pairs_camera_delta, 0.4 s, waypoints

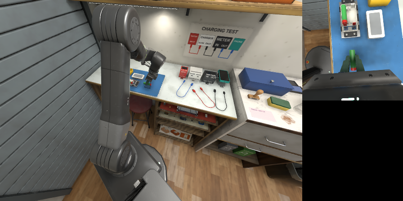R -32 -143 804, -35 48 80, 31 -75 58, 17. Base. Camera 602, 0 -61 -79

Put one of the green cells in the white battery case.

position x=-67 y=-41 z=-6 rotation rx=-0.9 ry=+2.7 rz=-2.1 grip=-17
